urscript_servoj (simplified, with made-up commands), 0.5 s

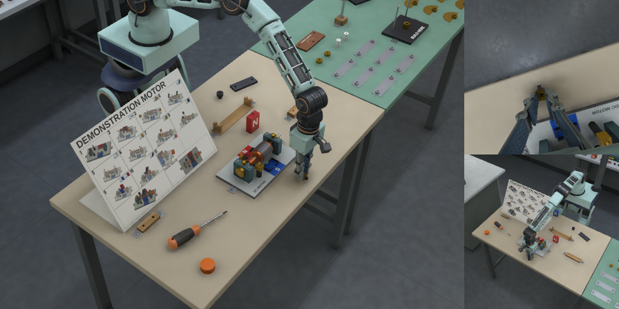R joints -7 70 -21 60 24 54 -12, 673 -34 24, 0 0 -100, -5 -100 0, 17. Torso joints 413. Base. Camera 1245 -1118 1301, -44 56 -71, 79 62 0
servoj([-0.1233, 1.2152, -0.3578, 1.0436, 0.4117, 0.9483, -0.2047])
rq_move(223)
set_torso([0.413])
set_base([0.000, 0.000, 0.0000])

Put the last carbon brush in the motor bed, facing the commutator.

servoj([-0.1295, 1.1405, -0.3621, 1.1126, 0.4009, 0.9553, -0.2162])
rq_move(255)
